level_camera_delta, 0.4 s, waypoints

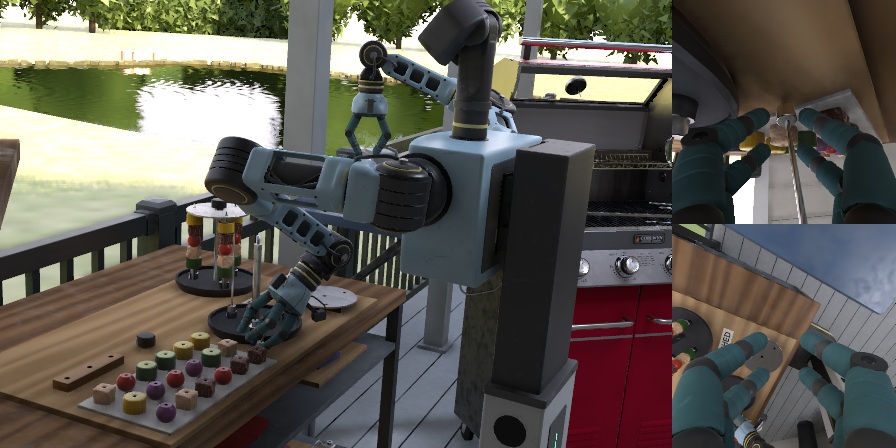R 92 300 1993, 0 100 0, 100 0 -2, 27, tips 19 -22 131, 19 22 131, -19 22 131, -19 -22 131. L -118 592 1493, -61 72 -33, 45 -3 -89, 24, tips 19 20 131, 19 -20 131, -19 -20 131, -19 20 131. Base. Camera 639, 1 24 97, 100 -6 0

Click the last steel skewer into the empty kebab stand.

R500500500500500500501t500500500i500500500m500500500r500500500 L500500500500500500490t500494500i500504501m500505500r500495500 B500500500
